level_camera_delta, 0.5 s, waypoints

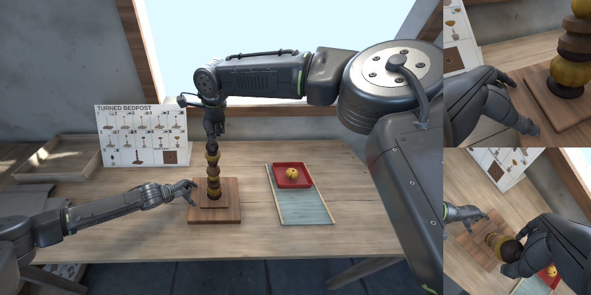R -29 345 393, 8 87 -48, -14 49 86, 32, tips 12 9 105, 12 70 105, 6 37 62, -8 34 54, -19 34 48. L -110 610 391, 57 82 -1, -2 0 -100, 51, tips 15 4 105, 13 -83 105, 5 -36 61, -8 -34 54, -18 -33 49. Base. Head 0 42. Camera 1434, 0 67 74, 100 0 0

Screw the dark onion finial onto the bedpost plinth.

R498501497499351500499t500499500i500500500m500500500r500500501l501500501 L500502500500500500499t498500500i499501500m500500500l500500500 B500500500
